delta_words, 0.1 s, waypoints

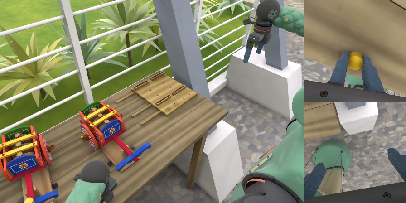R 473 531 909, 0 100 0, 73 0 68, 110. L -179 838 354, 0 100 0, 57 0 82, 24. Base. Camera 833, 0 67 74, 100 0 0

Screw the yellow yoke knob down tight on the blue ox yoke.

R right 0 L up 11 tipaway 0 close 24 B501500500
